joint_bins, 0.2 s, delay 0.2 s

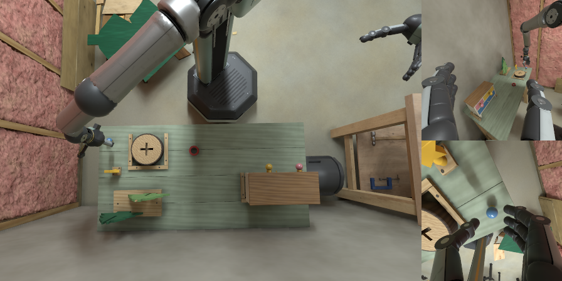R joints -3 88 -115 62 32 22 -98, -45 -764 77, 1 0 -100, -93 -37 -1, 44, tips 0 -32 145, 23 30 146, 0 30 147, -23 30 147. L joints 45 43 -25 105 -64 39 127, 497 52 558, -13 -99 -7, -94 14 -32, 126, tips 0 76 145, 23 -74 147, 0 -74 147, -23 -74 147. Torso joints 936. Base. Camera 376 -503 1190, -7 8 -99, 70 71 0

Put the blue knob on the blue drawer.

126 118 129 118 128 125 132 87 128 128 128 128 128 128 128 128 128 128 128 128 128 128 128 128 128 128 128 255 128 128 128 128 128 128 128 128 128 128 128 128 128 128 128 128
